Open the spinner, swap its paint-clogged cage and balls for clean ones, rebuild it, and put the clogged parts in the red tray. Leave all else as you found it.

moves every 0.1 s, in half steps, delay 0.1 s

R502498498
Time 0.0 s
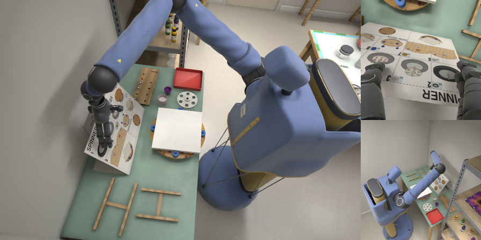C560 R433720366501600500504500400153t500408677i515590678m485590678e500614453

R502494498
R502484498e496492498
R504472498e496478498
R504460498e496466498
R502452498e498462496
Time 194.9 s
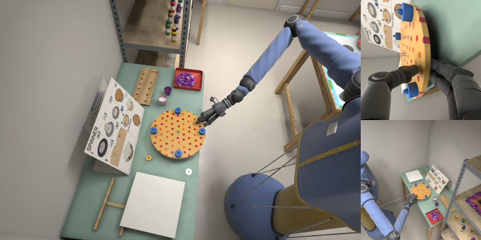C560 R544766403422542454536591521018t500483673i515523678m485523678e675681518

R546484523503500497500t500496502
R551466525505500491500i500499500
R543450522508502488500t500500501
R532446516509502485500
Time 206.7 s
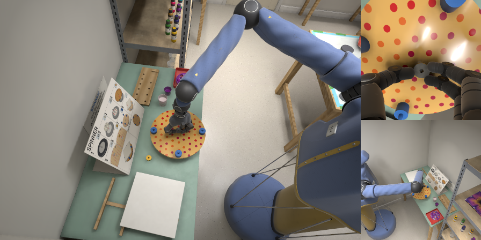C560 R514762386499600500594501534021t500476657i515521659m485518659e581632459

R504518498i500498500m500499500
Rt500499500i500501500m500501500
Rt500498499i500503499m500503500
Rt500495500i500505500m500507501
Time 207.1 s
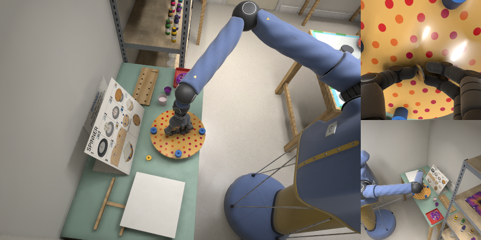C560 R514766386500600500594500534018t500478658i515519659m485517659e580634459

Rt500495500i500506500m500508500
Rt500496501i500505501m500507500
Rm500504500
hold
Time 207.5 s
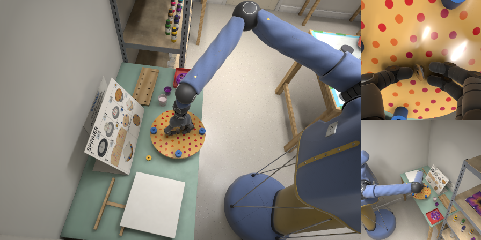C560 R515765386500600500594500534030t500473658i515525659m485525660e580634459

hold
hold
R501474497
R501452497e506468499
R501442497
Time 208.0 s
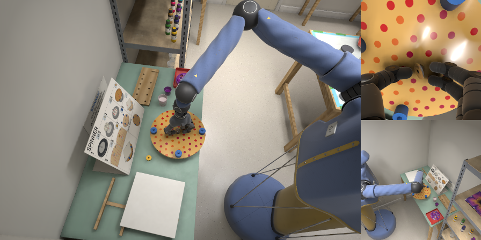C560 R514762386500600500594500534032t500472658i515526660m485526660e581633459

R501450497
R499468498
hold
hold
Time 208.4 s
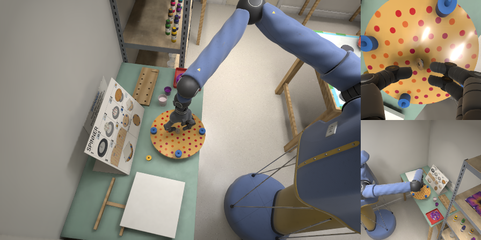C560 R515754386500600500594500534032t500472658i515526660m485526660e582626460

R501496497
hold
hold
R502494499
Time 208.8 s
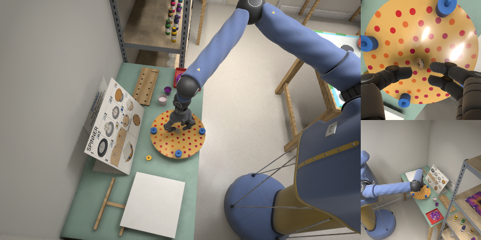C560 R514754386500600500594500534032t500472658i515526660m485526660e582626460

hold
hold
hold
R502508499500490500500
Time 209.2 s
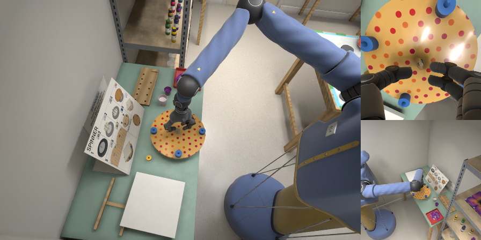C560 R515754386500600500594500534032t500472658i515526660m485526660e583626460

R503516503500478500500
R506522504500472500500
R511522504500474500500
R513518505500484500500
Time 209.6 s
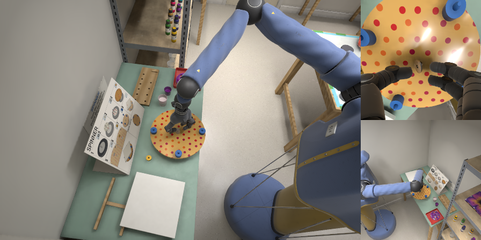C560 R515758387500600500588500548032t500472658i515526660m485526660e582627460

R516510506
R516502506
R515500504
R511498504
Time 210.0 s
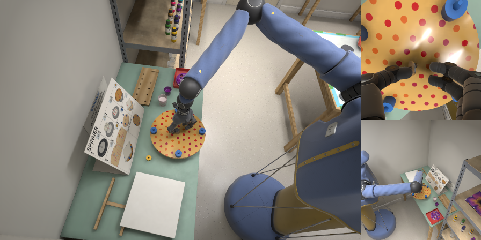C560 R518760389500600499585500552032t500472658i515526660m485526660e584628462

R511498504
R511498504
R512498503
R512498503
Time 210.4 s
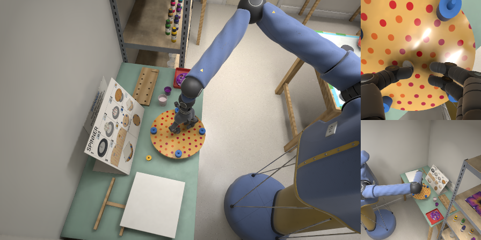C560 R520760390500600500585500552032t500472658i515526660m485526660e585628464

R511498506
R511498504
R510496502
R506490499
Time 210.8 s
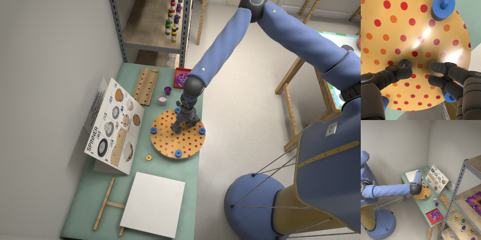C560 R522760391500600499585500552032t500472658i515526660m485526660e586628466

R501482497
R489472490
R476468482
R464474475e478486466
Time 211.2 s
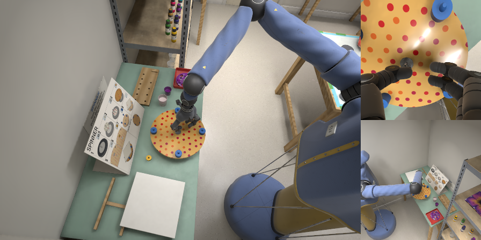C560 R521756390500600499585500552032t500472658i515526660m485526660e587626466

R462486474
R474492481
hold
hold
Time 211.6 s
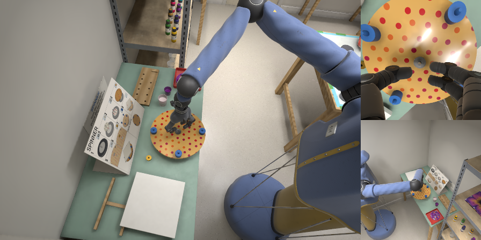C560 R515754386500600500585500552032t500472658i515526660m485526660e583624459

hold
hold
R500498496
R500500496
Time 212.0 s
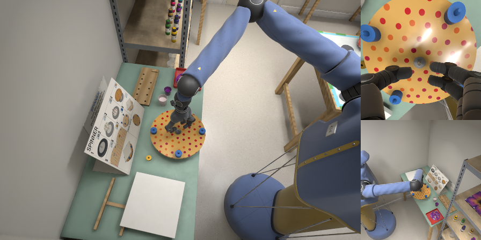C560 R515754387500600500585500552032t500472658i515526660m485526660e583624460

R500502496
hold
hold
hold
R488478488500512500500t500499500i500501500m500502500
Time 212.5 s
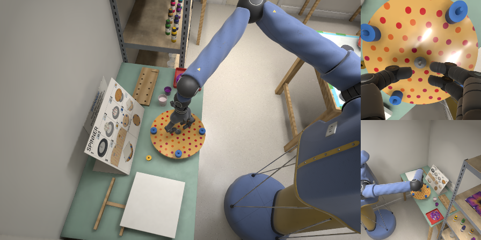C560 R515754386500600500585500552032t500472658i515526660m485526660e583624459

R473458475500526500500
R454448457502544499500
R441452443502560499500
R431468435501572502500e456508428
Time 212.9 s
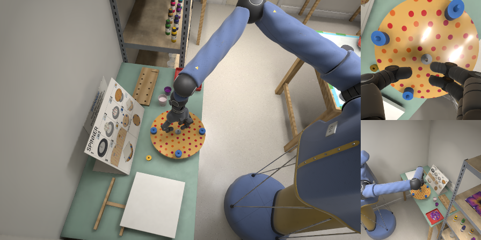C560 R509748382500600500593500536034t500471658i515527660m485528660e580623455

R428492434501574502500e455502415
R428514434501576502500e450520409
R430530433501574502500e449548413
R433550436501570502500e452574419
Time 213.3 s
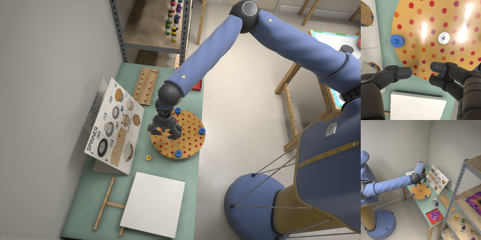C560 R494745369501600500599499484034t500471658i515527660m485528660e570624438

R437562443501566502500e457582421
R445574451499558503500e464582426
R454578457499548503500
R468570468502536504500
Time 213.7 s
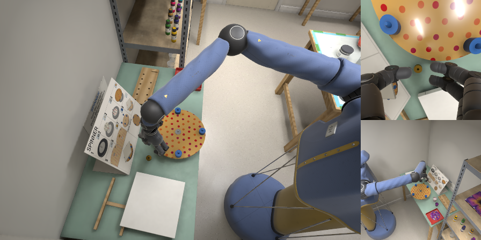C560 R481758357501600500580499440034t500471658i515527660m485528660e562639421

R478554477502524504500
R490528487501512502500
R498508496
hold
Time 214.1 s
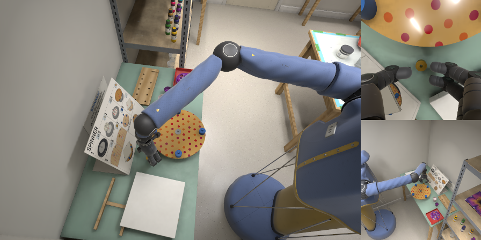C560 R475770351501600500566499425034t500471658i515527660m485528660e558650412

hold
hold
hold
R502498499
R503498501
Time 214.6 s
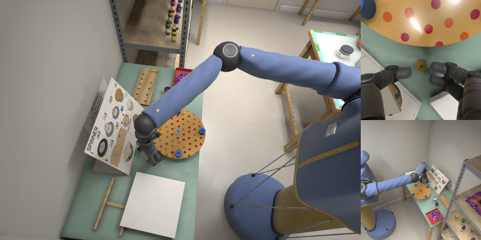C560 R475770352501600500566500425034t500471658i515527660m485528660e559650413

hold
hold
hold
R501518497
